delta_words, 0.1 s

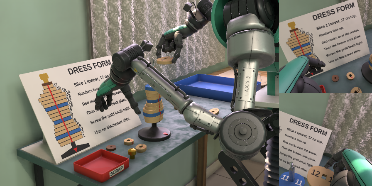R 93 224 1255, -28 93 -24, -77 -7 63, 32, tips 15 14 124, 15 78 125, 6 45 63, -10 41 57, -22 42 51. L -60 323 996, 24 92 30, 79 0 -62, 96, tips 15 12 123, 21 -106 124, 4 -106 125, -13 -107 122, -28 -104 102. Camera 496, -1 27 96, 100 2 0

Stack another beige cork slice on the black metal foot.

R left 21 up 35 near 31 tipnear 4 ccw 1 tipright 2 close 15t500512499i501488499m500500500r500502499l501499500 L right 0
